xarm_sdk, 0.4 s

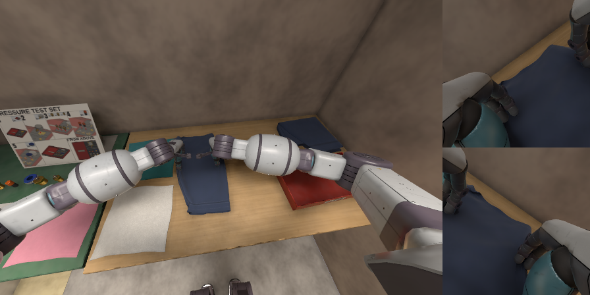R 638 -35 47, 4 0 -100, 100 5 4, 80, tips 21 8 153, 30 108 155, 6 109 154. L 642 150 45, 4 0 -100, -100 3 -3, 80, tips 22 -8 153, 30 -108 154, 6 -109 155. Base. Camera 159 -8 695, 63 -7 -77, -12 -99 0
right.set_servo_cartesian([637.9, -34.6, 46.9, 177.8, 0.2, 92.9])
right.set_gripper_position(573)
right.move_thumb(21.1, 7.7, 153.2)
right.move_index(29.7, 108.0, 154.6)
right.move_middle(5.7, 108.6, 154.3)
left.set_servo_cartesian([642.3, 149.5, 44.9, -178.0, 0.3, -91.9])
left.set_gripper_position(572)
left.move_thumb(21.8, -8.1, 153.3)
left.move_index(30.1, -108.3, 154.2)
left.move_middle(5.7, -108.8, 154.7)
base.move(0.0, 0.0, 0.0)

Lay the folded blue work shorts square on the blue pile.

right.set_servo_cartesian([636.1, -35.6, 45.9, 177.8, 0.2, 92.9])
right.move_thumb(21.2, 7.4, 153.2)
right.move_index(29.7, 107.4, 154.6)
right.move_middle(5.7, 108.7, 154.3)
left.set_servo_cartesian([640.4, 149.3, 43.7, -178.0, 0.3, -92.0])
left.set_gripper_position(574)
left.move_index(30.1, -108.5, 154.2)
left.move_middle(5.7, -108.6, 154.7)
base.move(0.1, 0.0, 0.0)
